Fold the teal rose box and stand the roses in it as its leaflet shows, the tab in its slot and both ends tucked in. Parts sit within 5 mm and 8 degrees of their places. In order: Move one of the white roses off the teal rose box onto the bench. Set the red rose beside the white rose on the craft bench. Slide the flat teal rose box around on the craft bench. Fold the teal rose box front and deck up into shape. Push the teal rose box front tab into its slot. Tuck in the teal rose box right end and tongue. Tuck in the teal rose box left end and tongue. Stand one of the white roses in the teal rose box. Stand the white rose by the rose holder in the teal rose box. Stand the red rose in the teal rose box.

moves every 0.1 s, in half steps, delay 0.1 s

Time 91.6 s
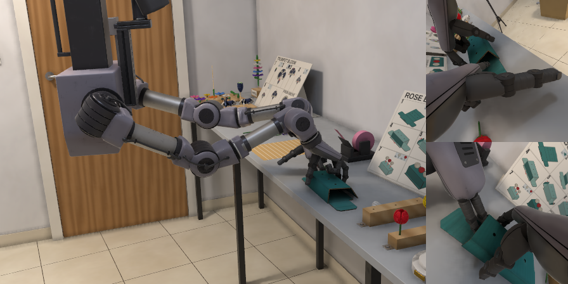C516 R581649626494599491596508526096t515487623i526602625m505606625r489540567l473537560e485622619 L576655661504598519477482596096t611492576i531355594m505341594r489462559l473464554e492602681

R498518502499504506500 Li499508509m500510513
R496516501 Lm500510512
Ri499490502 Li499506507m500511512
Li499504504m500510512
Li500502502m500511512
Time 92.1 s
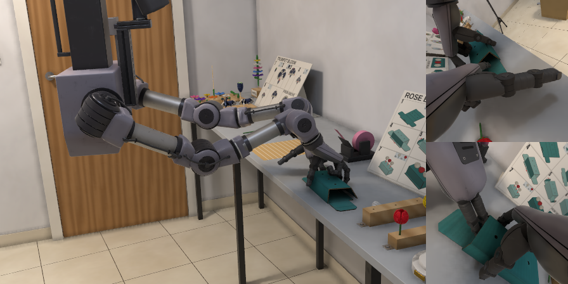C516 R582650626493599491597509524096t515487622i525600626m505606625r489540567l473537560e485621620 L577655660505598518477483596096t611492576i530358598m505344599r489462559l473464554e492603681

Li500500499m500510512
Rt500502501 Lm500506507
Li500499498m500504505
Lm500499499
Rt500505501 Lm500496494
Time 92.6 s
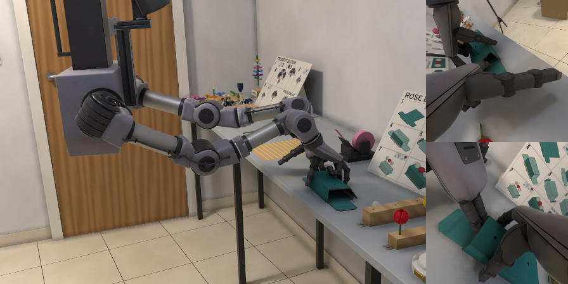C516 R582650626493599491597509524096t515484622i525601626m505606625r489540567l473537560e485621620 L577655660505598519477483596096t611492576i530357596m505343598r489462559l473464554e492602681

R492510499t500504501i500496501m500496500 Li500500501m500496494
R492506499498500504500i500499500m500492500 Li500503505m500496494
R492502499i500501500m500490500 L494508499504498502500m500497495
R494500499i500499500m500489500 L494510499502498502500i499506508m500499499
R496498499t500515504i499493502m500496501r500500499l500500499 L496512499500500502500i499506507m500501502
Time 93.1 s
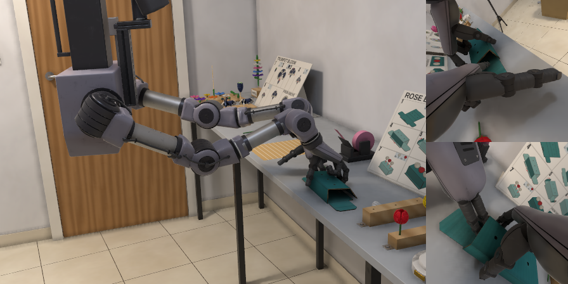C516 R582650626492599490597510524096t515487623i526603625m505599625r489540567l473537560e485621620 L576655661504598518476483596096t611492576i530355595m505340593r489462559l473464554e492603681

R494498499m500498501r500500498l500500498 L496514499498500500500i500502502m500503505
R494498499498500500500t500513503m500498501r500500497 L494516501498498500500i500497496m500505507
R494500499498502500500m500495501l500501498 L494518501498498500500m500505507
R496500499498502502500t500507501r500501498 L496518501498500500500i501496495m500506508
R496500499498502502500i499492502m500494500 L496516499498500500500i500497495m500507510
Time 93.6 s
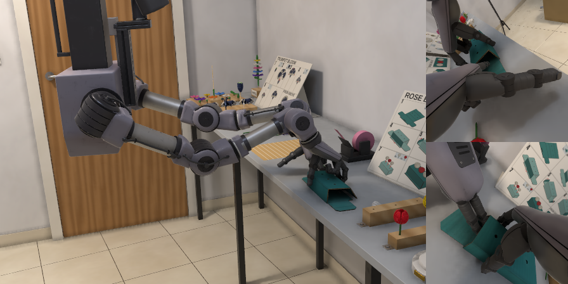C516 R581649626492599489597510522091t515496625i526603625m505601626r489540563l473538557e485621621 L577657661506599511476490597096t611492576i531352591m505341595r489462559l473464554e491606683

R494500499 Li500497495m500507509
R492502499498502502500 L494512501i500502503
R492502499 Li499505508m500503505
R494502499498502502500 Li499506508m500500501
L494512501505498505500i500502503m500499499
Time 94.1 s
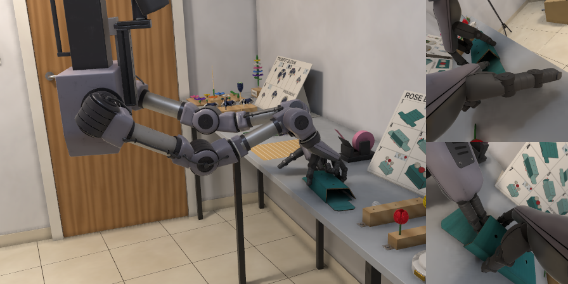C516 R580649626493599488597510521090t515496625i526602625m505600625r489541563l473538557e484622621 L577658660507599510476492597096t611492576i531354593m505341595r489462559l473464554e491608683

R496500499 Li500502502m500501501
L496508501i500503504m500501501
Li500503503m500503504
Li499505506m500508511
Li499506507m500510513
